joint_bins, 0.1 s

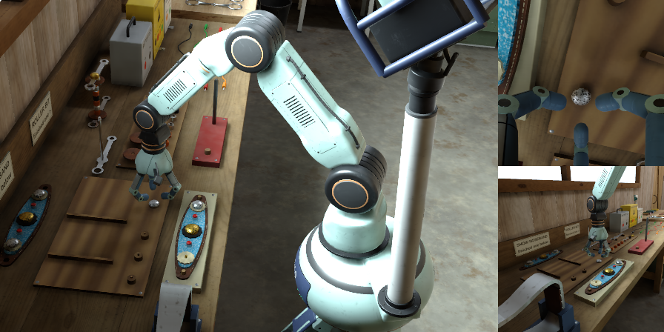R joints 26 30 105 6 39 -9, 423 -216 35, 0 0 -100, 93 -37 0, 38, tips 0 -27 133, 23 14 132, -23 14 133. Torso joints 273. Base. Camera 379 1095 1090, -12 -80 -59, -99 9 8

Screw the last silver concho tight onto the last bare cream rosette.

128 128 128 128 129 128 68 128 128 128 128 128 128 128 128 128 128 128 128 128
